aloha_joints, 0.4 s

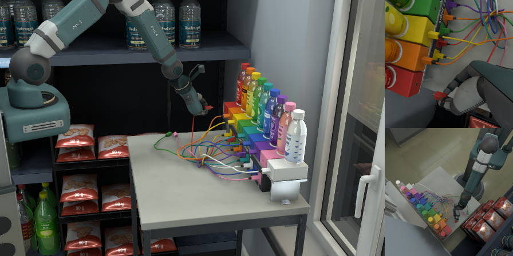R joints -5 45 104 -1 139, 693 63 123, 77 46 -43, -15 -54 -83, 1, tips 15 36 124, 16 59 126, 7 45 63. Torso joints 733. Base. Camera -174 -1384 752, 45 80 -39, 87 -48 1
[-0.083, 0.791, 1.810, -0.019, 2.428, 0.01, 0.015, 0.036, 0.124, 0.016, 0.059, 0.126, 0.007, 0.045, 0.063, 0.733, 0.000, 0.000, 0.000]

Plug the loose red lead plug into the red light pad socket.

[-0.060, 0.884, 1.654, 0.046, 2.442, 0.01, 0.017, 0.043, 0.122, 0.017, 0.050, 0.122, 0.007, 0.045, 0.062, 0.733, 0.000, 0.000, 0.000]
